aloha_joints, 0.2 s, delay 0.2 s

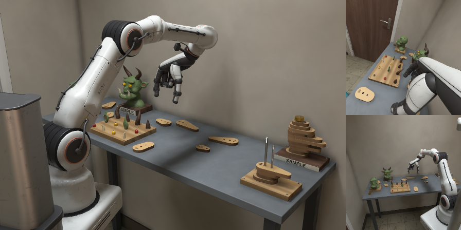R joints 22 36 65 6 104 -114, 661 -89 1045, -22 12 -97, 52 85 -1, 67, tips 21 6 177, 22 126 178, 9 62 106, -14 57 94, -30 55 84. Torso joints 489. Base. Camera -755 -594 1513, 89 30 -35, 31 -95 -1
[0.386, 0.635, 1.142, 0.098, 1.823, -1.988, 0.49, 0.021, 0.006, 0.177, 0.022, 0.126, 0.178, 0.009, 0.062, 0.106, -0.014, 0.057, 0.094, -0.030, 0.055, 0.084, 0.489, 0.000, 0.000, 0.000]

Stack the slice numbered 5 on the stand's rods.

[0.386, 0.592, 1.217, 0.176, 1.628, -2.060, 0.49, 0.022, 0.006, 0.177, 0.022, 0.126, 0.178, 0.009, 0.062, 0.105, -0.014, 0.057, 0.094, -0.030, 0.055, 0.084, 0.489, 0.000, 0.000, 0.000]
